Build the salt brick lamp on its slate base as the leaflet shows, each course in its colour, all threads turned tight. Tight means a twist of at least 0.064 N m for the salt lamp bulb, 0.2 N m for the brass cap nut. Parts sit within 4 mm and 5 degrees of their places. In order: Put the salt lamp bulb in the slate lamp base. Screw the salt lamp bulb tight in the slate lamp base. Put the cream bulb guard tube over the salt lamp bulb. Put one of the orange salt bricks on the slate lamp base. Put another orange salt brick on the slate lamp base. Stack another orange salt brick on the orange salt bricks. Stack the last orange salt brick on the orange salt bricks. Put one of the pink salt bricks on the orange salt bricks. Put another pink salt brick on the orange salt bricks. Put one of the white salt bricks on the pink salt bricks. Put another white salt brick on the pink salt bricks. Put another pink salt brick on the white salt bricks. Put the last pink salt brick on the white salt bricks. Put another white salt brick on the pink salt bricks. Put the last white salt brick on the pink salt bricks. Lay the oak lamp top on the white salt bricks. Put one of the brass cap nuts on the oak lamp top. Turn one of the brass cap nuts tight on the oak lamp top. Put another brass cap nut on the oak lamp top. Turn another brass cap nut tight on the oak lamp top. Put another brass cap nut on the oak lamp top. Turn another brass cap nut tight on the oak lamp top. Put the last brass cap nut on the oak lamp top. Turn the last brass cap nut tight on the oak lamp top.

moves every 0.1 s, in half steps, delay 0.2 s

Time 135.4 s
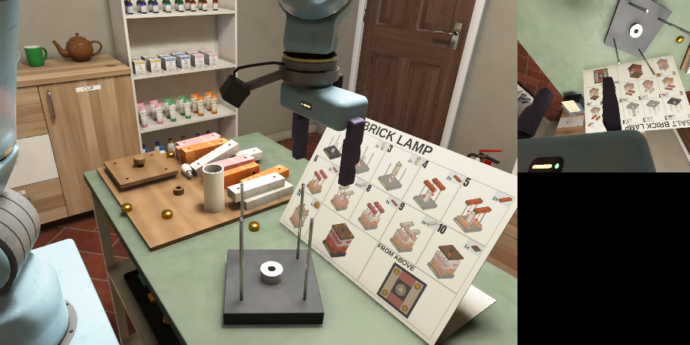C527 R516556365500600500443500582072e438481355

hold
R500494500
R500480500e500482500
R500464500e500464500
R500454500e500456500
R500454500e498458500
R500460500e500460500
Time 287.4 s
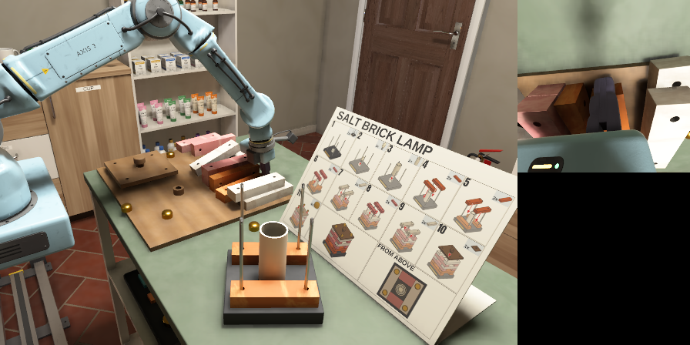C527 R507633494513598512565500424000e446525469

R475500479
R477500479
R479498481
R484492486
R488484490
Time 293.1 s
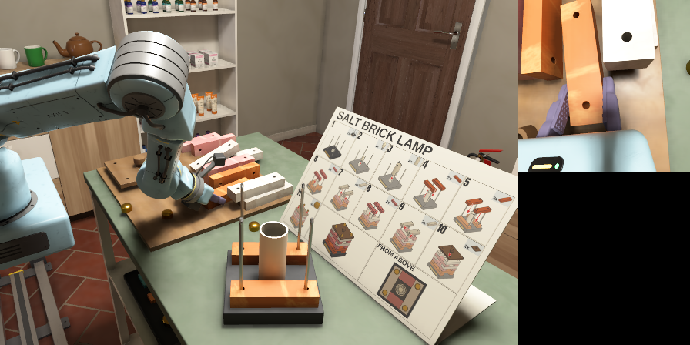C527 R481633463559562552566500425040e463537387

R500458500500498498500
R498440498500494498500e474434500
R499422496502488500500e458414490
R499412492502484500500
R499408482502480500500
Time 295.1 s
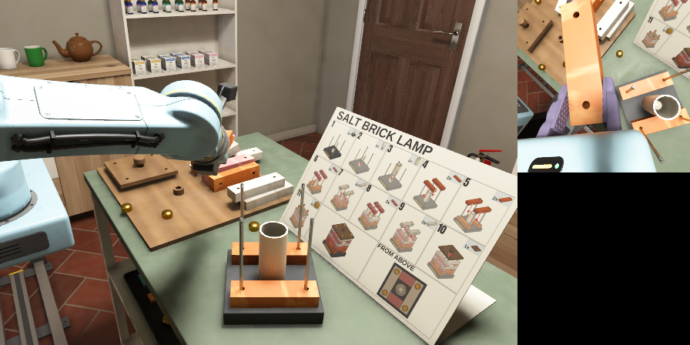C527 R486577406511562577599499487040e410531328

R511506434502484500500e509526495
R506512457502488500500
R505510477
hold
hold
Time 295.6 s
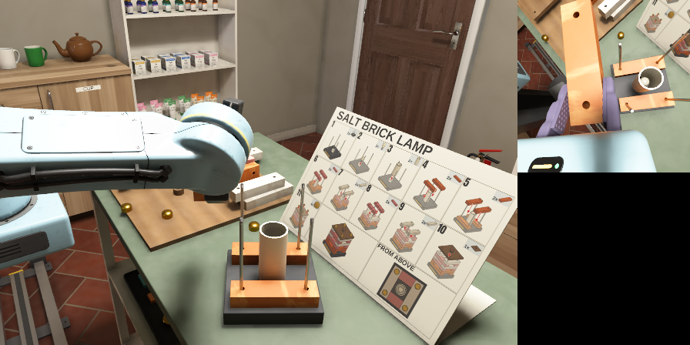C527 R488578387499562579600499502040e410538326

hold
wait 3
R518504495
R537510489502500502500
R550518485
R552522484502500500500
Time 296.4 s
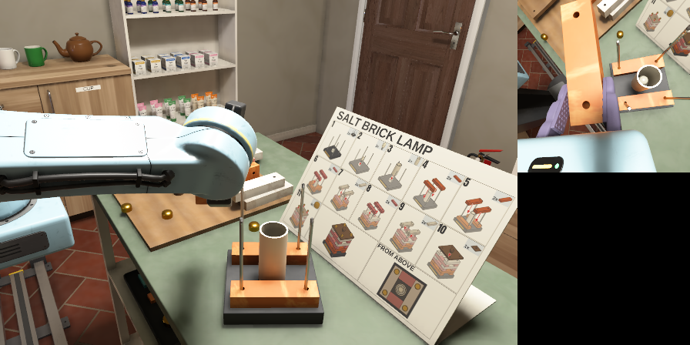C527 R490579386499562579600499502040e412539326

R539520490
R520514495e517524504
R506504497502502500500e506514499
hold
hold
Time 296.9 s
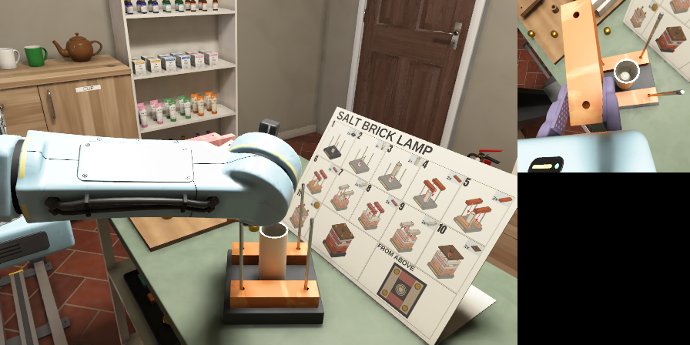C527 R501584383498561579600500502040e421544330

hold
R500500500
R500504500
R498508500
R498508500
R500508500
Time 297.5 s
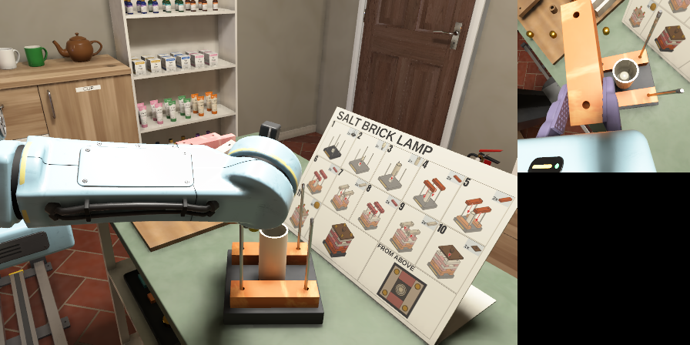C527 R501585383499561580600500502040e421545329

R500508500
R500506500
hold
hold
hold
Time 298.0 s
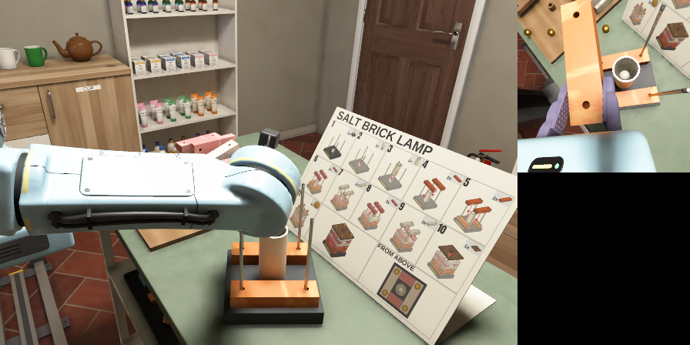C527 R501588383499561580600500502040e421546329

R500512500
R500526500
R500542500
R500552498e503536495
R500558498e505544495
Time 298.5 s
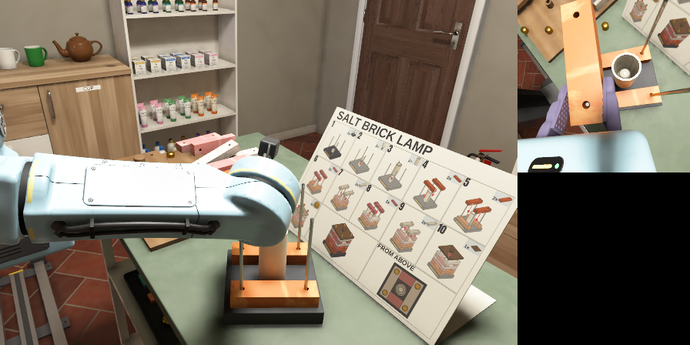C527 R501593383499561580600500502040e422549329

R500560500e504536497
R500560500500500500500e506536499
R498560500e506540499
R500558498e506536501
R500554498e508532503
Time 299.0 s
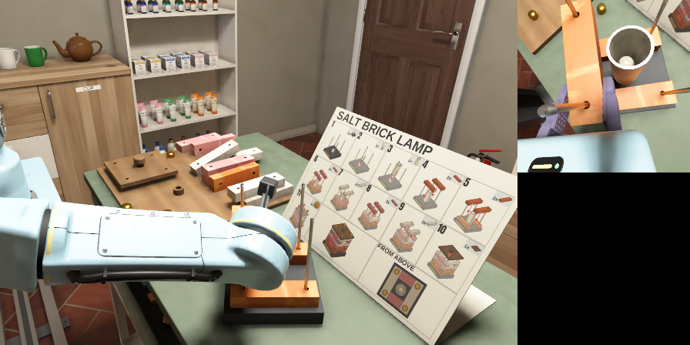C527 R501609383499561579600500502040e423557328

R500546500e504530501
R500532500500500500500e504522501
R500520500e502512502
R500508500e502510498
hold
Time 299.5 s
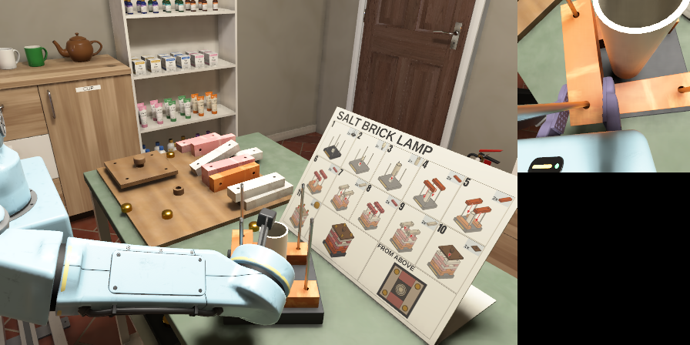C527 R501622383499561579600500502040e424566329

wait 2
R498502500
R500506500
R500498500
R500498500
hold
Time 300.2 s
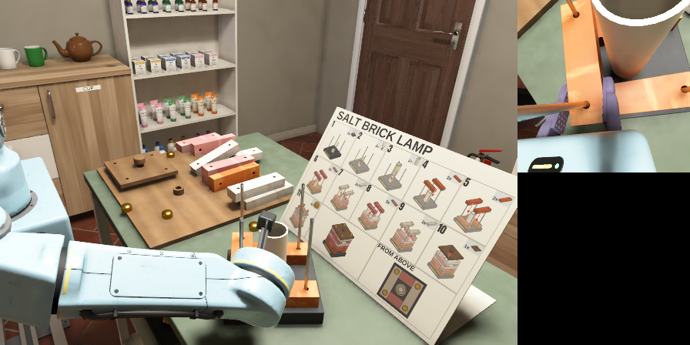C527 R501622383499561579600500502040e424567329

hold
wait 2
R500498500500500500510
R502500500500500500509
hold
hold
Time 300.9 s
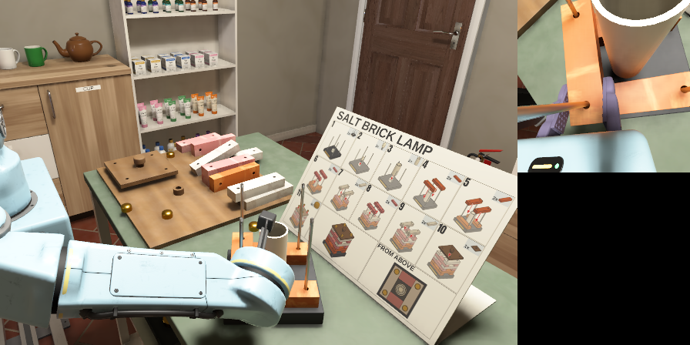C527 R501622383499562579600500502040e424567329

hold
hold
hold
hold
R501488492
R502474484
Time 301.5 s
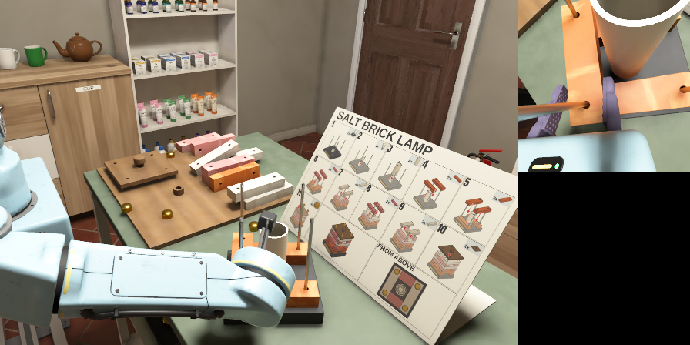C527 R501622383499561579600500502049e424567329

R502462473
R502456469
R502458471
R501468480
R500484488
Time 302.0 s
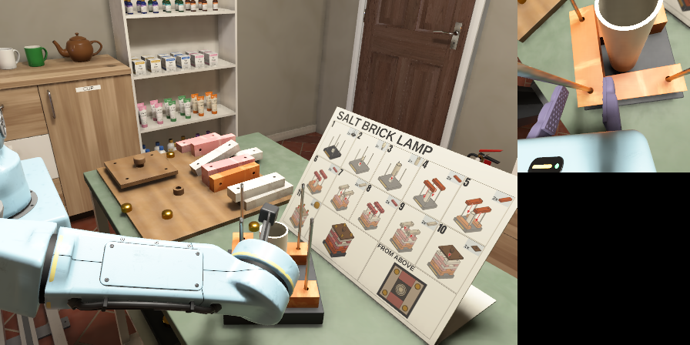C527 R501615378499561579600500502049e423561328

hold
R500500500
hold
R500498500500500500460
R500482500496498501460e502490502
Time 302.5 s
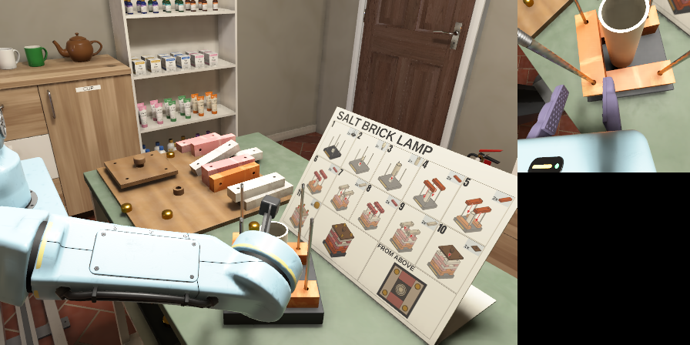C527 R502610375499561579600500502049e423559328

R500462500494496501460e501472504
R498438500490492499466e503448510
R498418500488490500500e504430516
R499406506486490498500e505424520
R500406514486490498500e508424525
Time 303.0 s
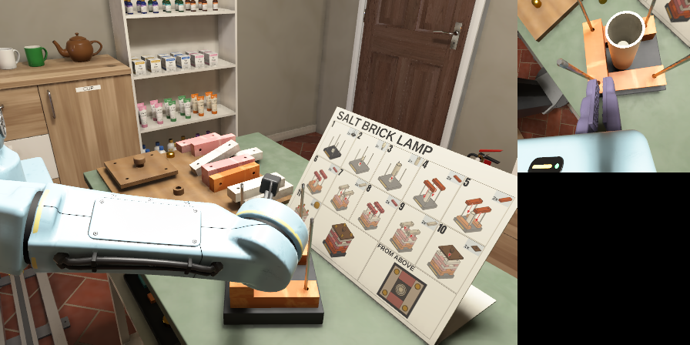C527 R501600375496566575600500506000e423552329

R498420531486490500500e510432529
R499432549486490498500
R500454571486488498500
R502474585486488498500
R501492595485490496500e528470538
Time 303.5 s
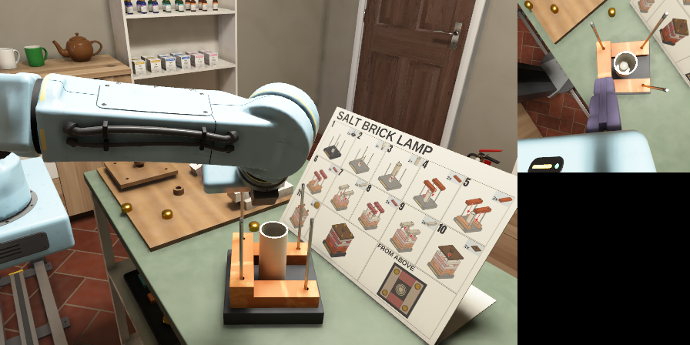C527 R501577383490576565599499516000e425533336

R500504597485490496500e532480538
R500510597485490496500e536482543
R502512597485490496500e539482549
R500516597485490496500e542484555
R502518597485490496500e543486559
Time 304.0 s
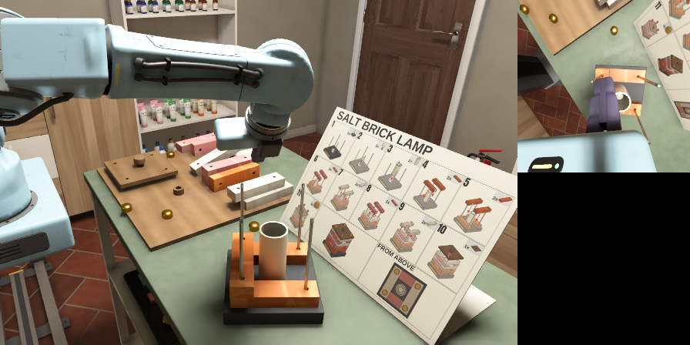C527 R502577410486584552597500526000e434524348

R502520597485488496500e543488565
R502520597487490494500e542488569
R502522597487490494500e543492573
R502522597487490494500e543498577
R504524596487490494500e542500581
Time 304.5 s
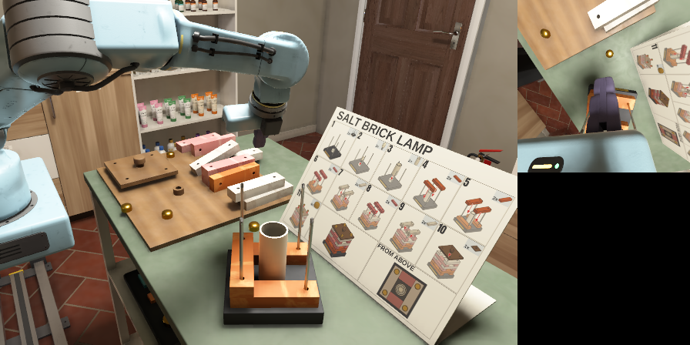C527 R502582437486591538594500535000e446520365

R503526592487490494500e538502585
R501530595487488492500e535504590
R503532594487488492500e533510592
R503534592487490494500e529514593
R503538591487490492500e526518597
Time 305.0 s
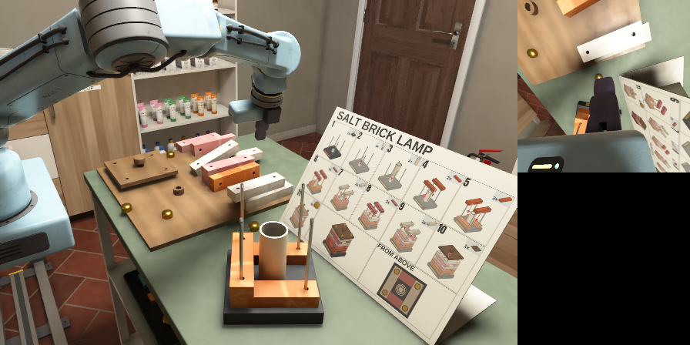C527 R503590464488596525589500545000e457521387

R503542591487490492500e522524598
R502546589487490492500e518530598
R504552582487490492500e513534595
R503560576489490492500
R504564568489490492500
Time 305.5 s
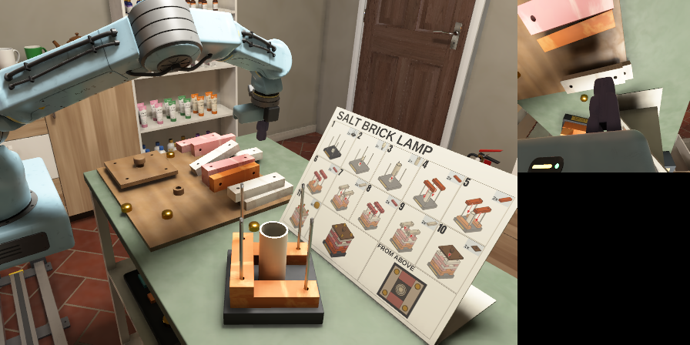C527 R504602489493599511584500554000e464527414

R502564558489490492500
R502552544493492493500
R502538530495496495500
R502520514497498496500
hold
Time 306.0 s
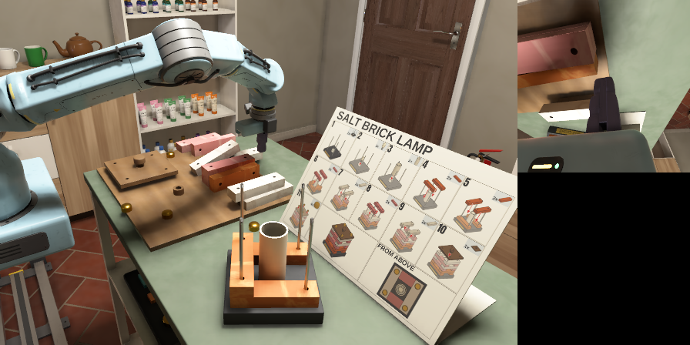C527 R504618505499600501579500561000e465538437

R500500498
hold
R500502500
R500508500
R500518498
R499528496500502500500e508520497
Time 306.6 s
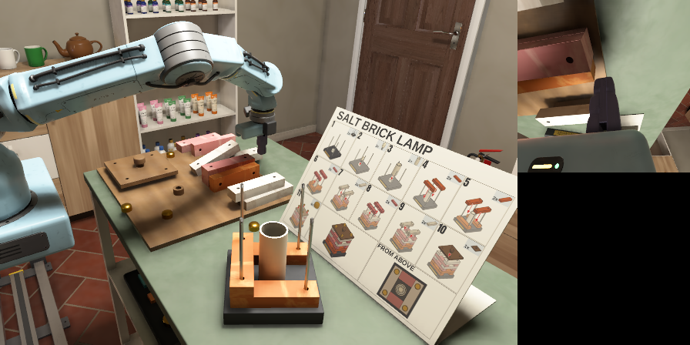C527 R504619506500600500579500561000e465539439

R499532494e507522495
R495530493e505514493
R490524489e505508489
R484512484e504496483
R479506483e501488480
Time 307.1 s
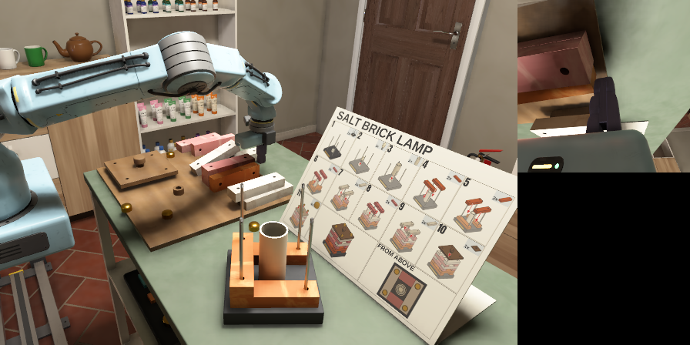C527 R503627504500600500580500561000e467544438

R475502481e501486480
R475500481e501486478
R475500481e501486480
R475500481e501488482
R475500481e499486480
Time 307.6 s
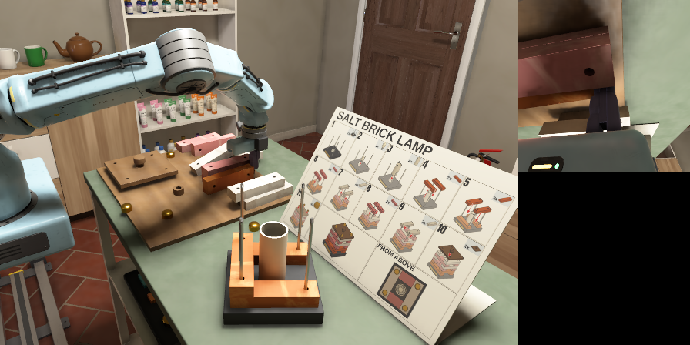C527 R498629500500600500579500561000e467541433

R475500481e499486480
R477500481e499488482
R475500481e499488482
R475500481498502500500e497488482
R477498483
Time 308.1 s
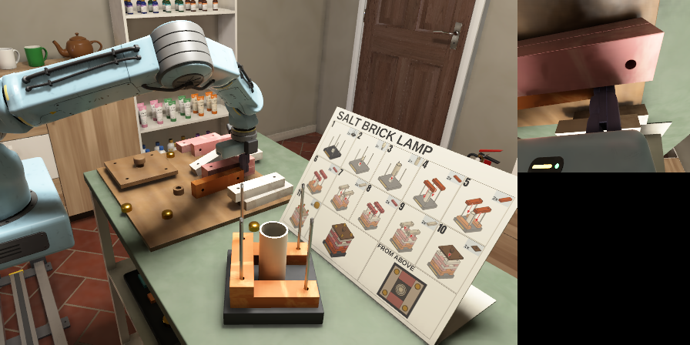C527 R492629495500600501580500561000e467537427

R480496487
R486492488
R493480493
R498466498
R500460502
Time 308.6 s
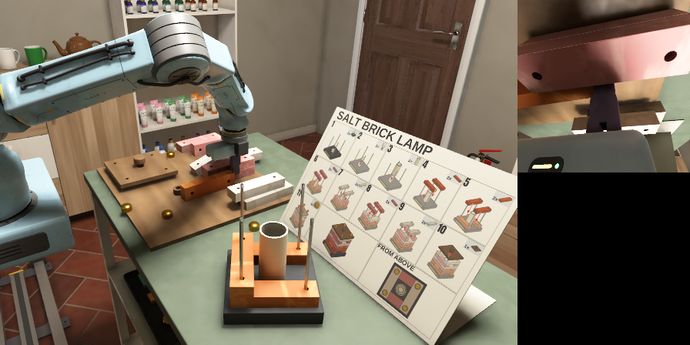C527 R486628491500600500580500560000e466534424

R502464502
R502478502
hold
hold
hold
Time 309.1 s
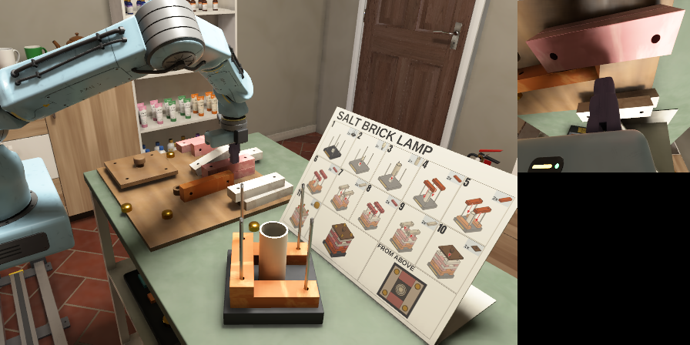C527 R486619491500600500580500560000e464528423

hold
Re490478516
Re480460531
Re475458536
R500500498e477466536
Re477468536
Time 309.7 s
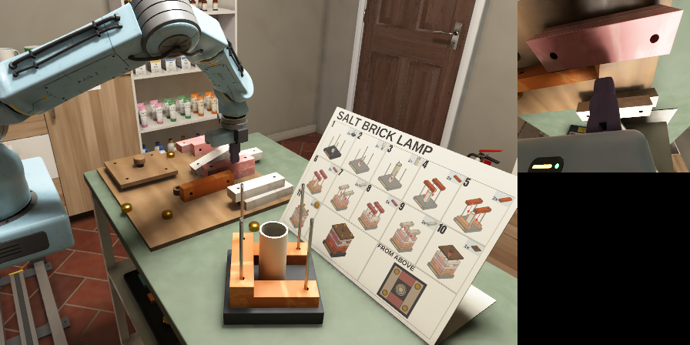C527 R486619491500600500580500560000e462523426

Re477470536
Re475474538
Re475476538
Re477478536
Re477482536
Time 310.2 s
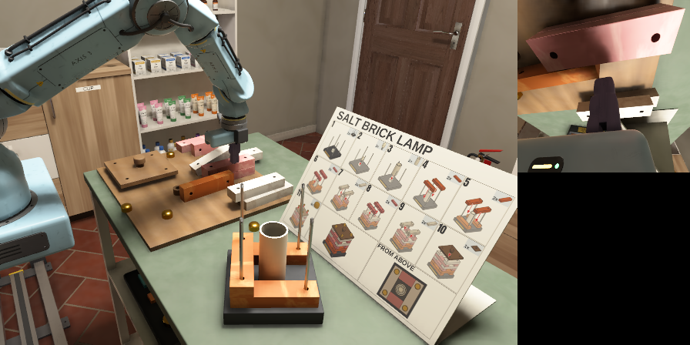C527 R486619491500600500580500560000e455515436

Re484488527
hold
hold
hold
hold
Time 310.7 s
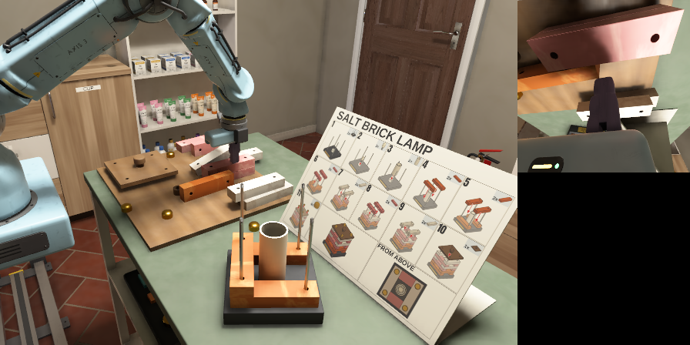C527 R486619491500600500580500560000e451511443

R498498498502506502535
R495494497505514503500
R491490493507520505500
R489490492509526505500
R486490490511530505500
R486490488513532504500
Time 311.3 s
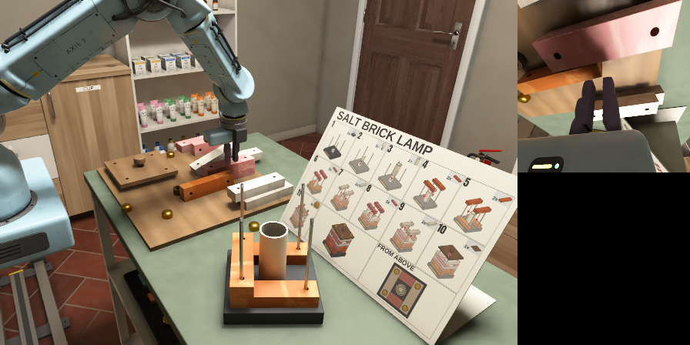C527 R485618490498600503585500553018e450509441

R484490488513532504500
R484492488511532505500
R486494488513532504500
R486496486513532504500
R486496486512532502500
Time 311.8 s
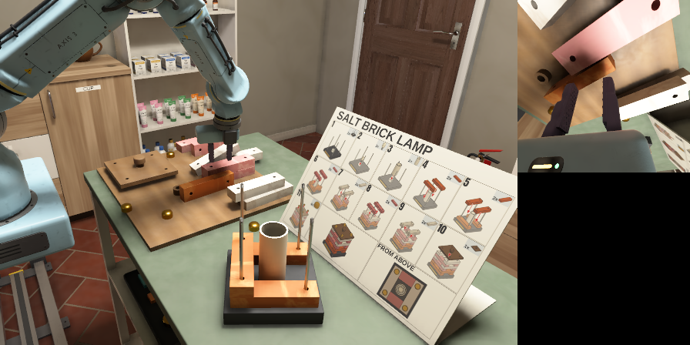C527 R481615487497599515597500525035e448504435

R486496488512532500500
R486498486512532500500
R486498486512532498500
R486500486514532498500
R486502488514532498500
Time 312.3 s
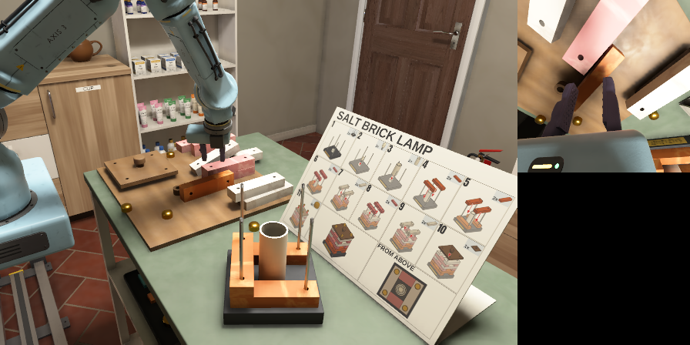C527 R477614484501596527600500494035e446500430

R488502488512532496500
R486502486512532496500
R486504486512530496500
R490506485511532494500
R490506487511532492500
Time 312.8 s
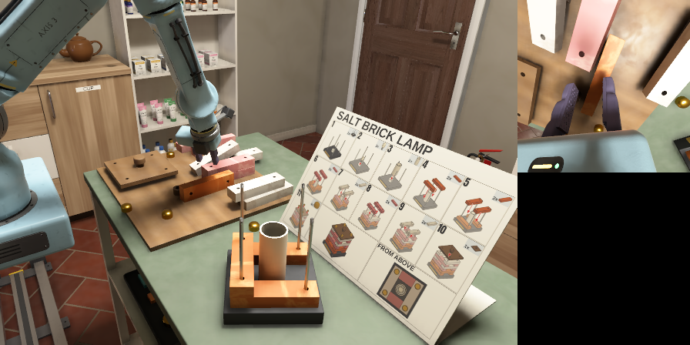C527 R473614480514592536593500464035e443496427

R488506488511532492500
R490508485509532493500e504504499
R490510485509532493500e509510495
R492510485509530491500e515514492
R492510487507528491500e519518491
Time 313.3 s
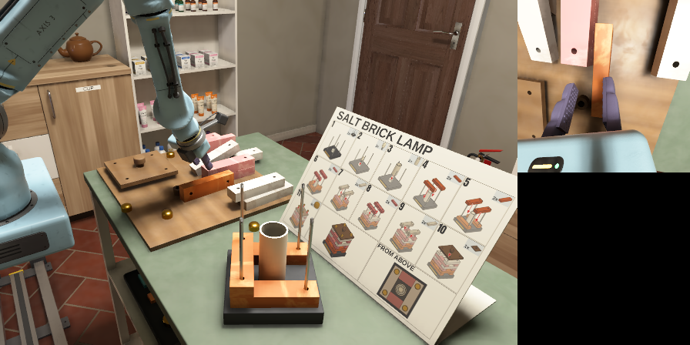C527 R471616476531587538578500437035e442496427

R495508491505522493500e517518492
R495506495505514495500e513514494
R495504497502508498500
hold
R500500502500500500500
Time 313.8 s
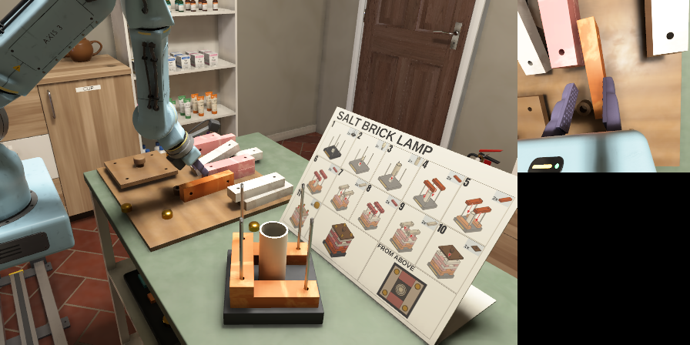C527 R469618473545582535561500421035e446500425

hold
R502502500
R500514500e518520485
R500528500e533538479
R502538500
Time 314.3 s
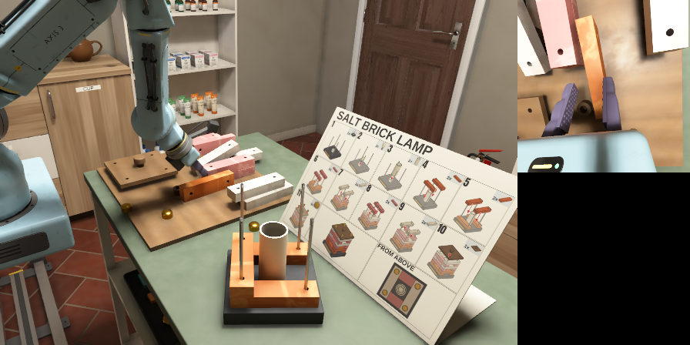C527 R469619473546582534560500420035e448502425

R502540502
R500532502
R500522500
R500512498
hold
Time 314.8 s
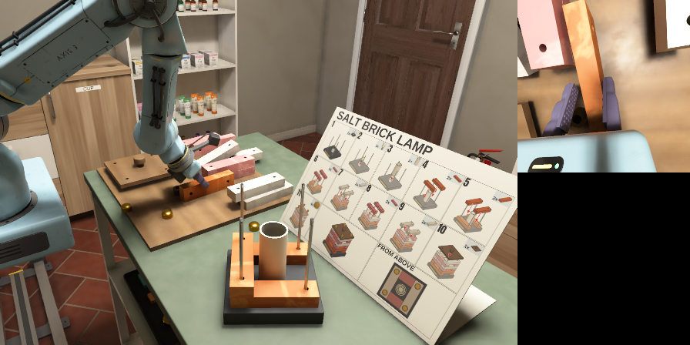C527 R469628473546582534560500420035e455511424

R500500500
hold
R498500500500498500482
R498500502
R498500502
R498500502
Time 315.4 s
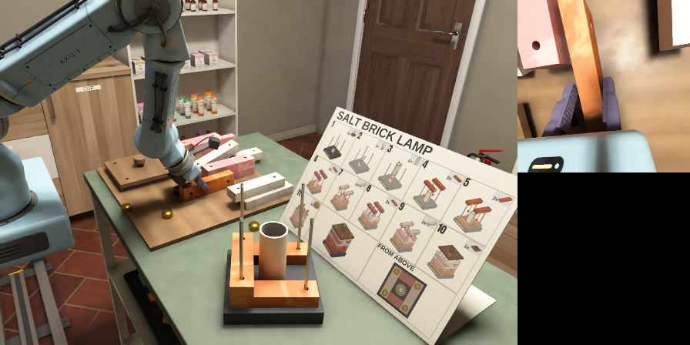C527 R469629473546582535561500420033e456512424

R499500504
hold
R498500502500500500490
hold
R500500500
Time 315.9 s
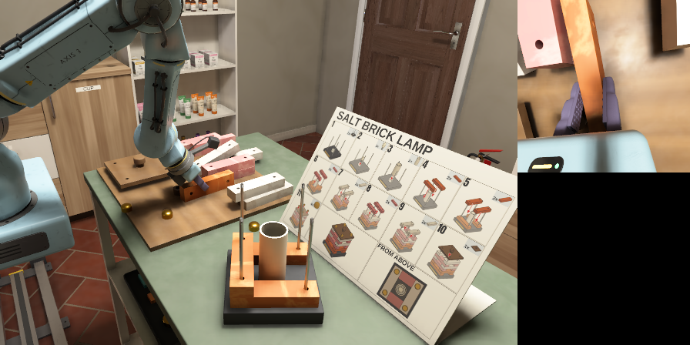C527 R468629474546582535561500420025e456512424

hold
hold
R500496500502500502500
R500492498505500503500
R499488496509500507500e504502455
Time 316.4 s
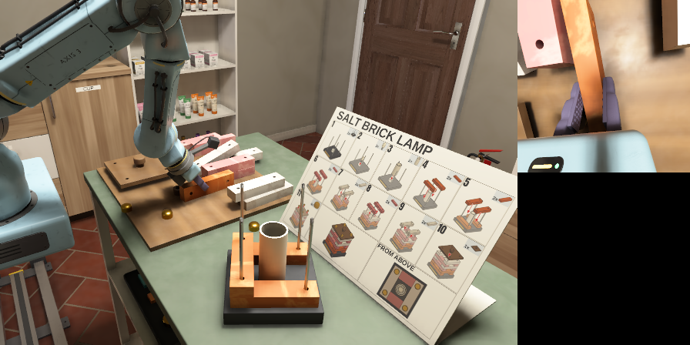C527 R468629474545582535561500421024e456512424

R497490496516498512500e513516423
R497496494523498517500e517528405
R499500492525498521500
R497502492527496522500
R497502492529496522500
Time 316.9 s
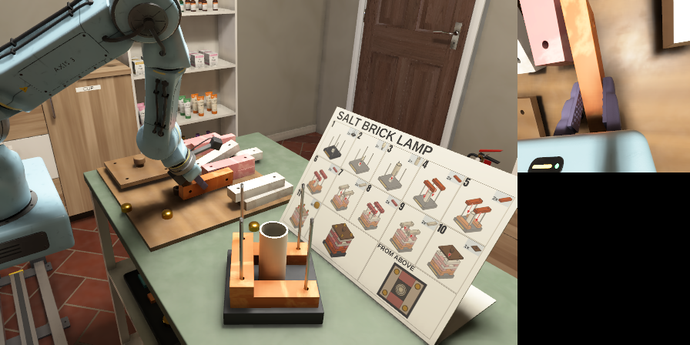C527 R468628473537581544561515422024e458515410

R497502490530496524500
R497502490530496524500
R497502492527498522500
R499504492527498522500
R499504492527496522500
